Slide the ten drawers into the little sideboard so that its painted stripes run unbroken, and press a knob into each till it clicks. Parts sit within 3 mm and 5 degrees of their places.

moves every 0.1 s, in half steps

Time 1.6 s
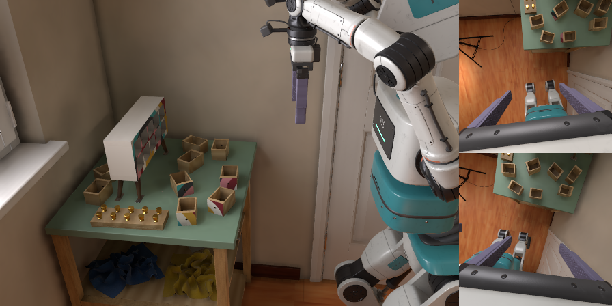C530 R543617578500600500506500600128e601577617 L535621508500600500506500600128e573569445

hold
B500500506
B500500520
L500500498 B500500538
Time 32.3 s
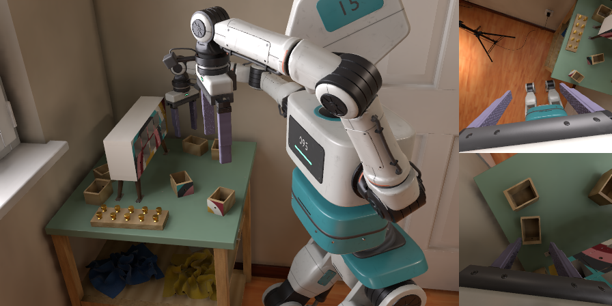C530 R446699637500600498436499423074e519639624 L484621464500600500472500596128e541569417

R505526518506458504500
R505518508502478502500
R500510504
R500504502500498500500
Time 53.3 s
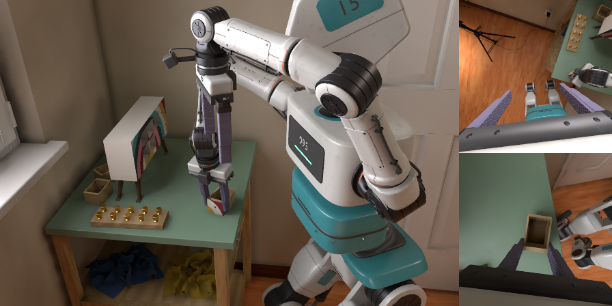C530 R478712533508599515588500453057e481610589 L484621464500600500472500596128e541569417

R497472510500524498500e519480515
R492468521500542498500e528476524
R486470529500566500500e533490538
R483476535502584500500e536504548
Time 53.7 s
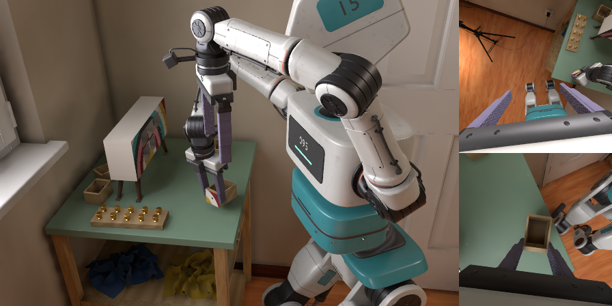C530 R476706537513599511569499427057e486607595 L484621464500600500472500596128e541569417

R481482540502594500500
R481484540502596500500
R479484540502598500500
R477486540502598500500
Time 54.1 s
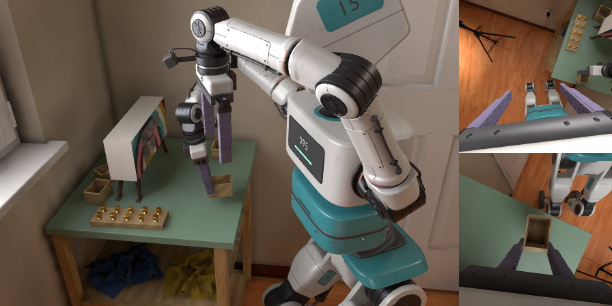C530 R472702546517598500502499400057e496611607 L484621464500600500472500596128e541569417

R475486542502598500500
R477484542502598500500
R475484540502598500500e552552546
R475486542502598500500e547562539
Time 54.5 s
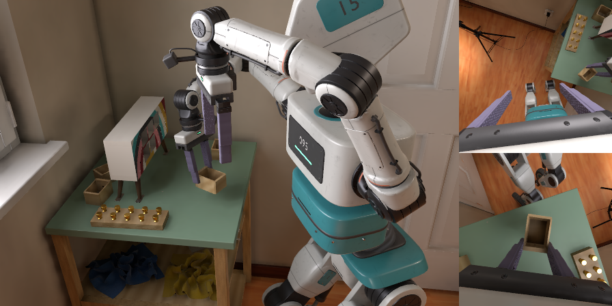C530 R466698554513598488433499426057e508620618 L484621464500600500472500596128e541569417

R473486542502598498500
R473484542500598500500
R473484544502598500500
R473486544502598498500
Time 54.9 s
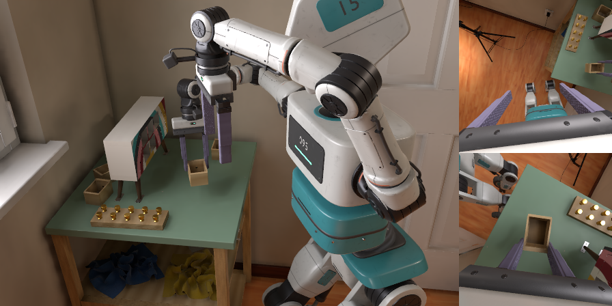C530 R460695564501598482400500491057e517635624 L484621464500600500472500596128e541569417

R471486546502598498500
R471484546502598500500
R473484548502598500500e514524503
R473484548500598500500e510514501
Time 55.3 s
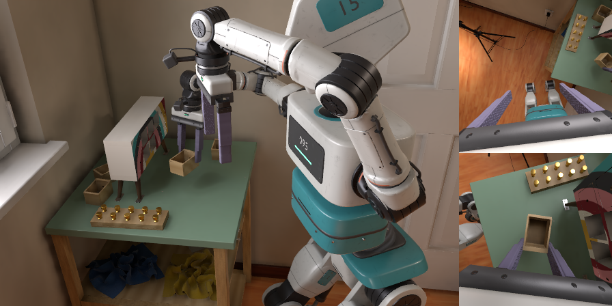C530 R454692574489598486421500561057e521645625 L484621464500600500472500596128e541569417

R475486548500598500500e504506500
R473484548502598500500e500492502
R475486546502592500500
R473488542500582500500
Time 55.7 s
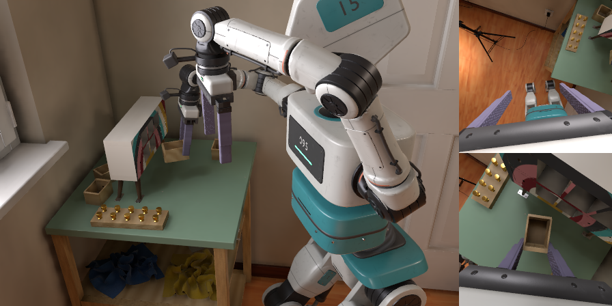C530 R448689585483599497482500598057e521644625 L484621464500600500472500596128e541569417

R470490534500562500500
R468492524500540500500
R473496514500520502500
R482500505
